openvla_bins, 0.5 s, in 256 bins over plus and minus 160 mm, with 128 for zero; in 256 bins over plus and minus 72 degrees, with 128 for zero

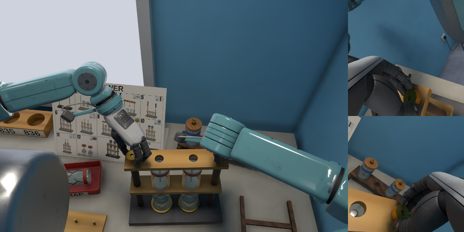R 121 98 712, -1 68 73, 45 -65 61, 24, tips 13 26 124, 23 66 125, 6 65 125. L -108 100 706, 0 69 73, -83 -40 38, 25, tips 16 -26 125, 24 -65 125, 6 -66 125. Base. Camera 894, 1 -68 -73

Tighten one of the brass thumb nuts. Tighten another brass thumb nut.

128 128 128 129 68 63 83 128 125 127 128 131 128 128 132 129 128 128 129 129 69 66 88 128 132 128 128 126 128 128 125 128 128 128 128
